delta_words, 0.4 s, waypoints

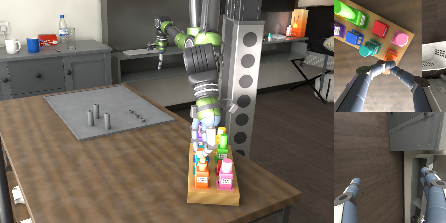R -66 495 2175, -33 77 54, -40 -63 66, 126, tips 0 -75 146, 12 74 147, -12 74 147. L 104 435 849, -1 100 8, 27 8 -96, 1, tips 0 7 143, 12 2 140, -12 -26 147. Base. Camera 574, 1 36 93, 100 -2 0

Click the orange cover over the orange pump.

R right 0 L right 2 up 1 near 2 tipaway 2 tipleft 3 close 1t500489494i500500500m500524491 B500500500
